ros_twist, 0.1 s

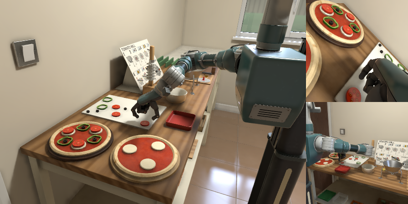R 452 -58 48, 1 1 -100, 100 9 1, 36, tips 15 12 113, 15 82 113, 6 43 74, -10 40 66, -22 39 60. Base. Camera 257 728 507, 19 -89 -42, -97 -22 4

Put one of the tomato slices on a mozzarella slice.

twist: {linear: {x: 0.009, y: -0.032, z: -0.058}, angular: {x: 0.00, y: 0.01, z: -0.06}}
gripper: {position: 0.036}
thumb: {thumb_x: 0.000, thumb_y: 0.000, thumb_z: 0.000}
index: {index_x: 0.000, index_y: 0.000, index_z: 0.000}
middle: {middle_x: 0.000, middle_y: 0.000, middle_z: 0.000}
ring: {ring_x: 0.000, ring_y: 0.000, ring_z: 0.000}
little: {little_x: 0.000, little_y: 0.000, little_z: 0.000}
cmd_vel: {linear: {x: 0.000, y: 0.000}, angular: {z: 0.00}}
